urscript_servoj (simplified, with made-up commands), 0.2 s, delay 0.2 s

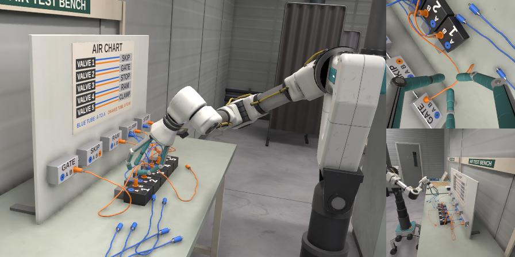R joints 53 31 -77 121 23 -103 -36, 586 -88 169, 57 -16 -81, -27 89 -36, 26, tips 0 -20 200, 17 9 200, -17 10 200. Torso joints 485. Base. Camera 183 948 607, 21 -94 -26, -97 -23 7
servoj([0.9257, 0.5432, -1.3356, 2.1179, 0.3946, -1.8028, -0.6315])
rq_move(217)
set_thumb([0.000, -0.020, 0.200])
set_index([0.017, 0.009, 0.200])
set_middle([-0.017, 0.010, 0.200])
set_torso([0.485])
set_base([0.000, 0.000, 0.0000])

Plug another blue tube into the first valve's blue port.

servoj([0.8804, 0.3810, -1.2258, 1.9987, 0.4140, -1.9203, -0.3415])
rq_move(216)
set_index([0.017, 0.010, 0.200])
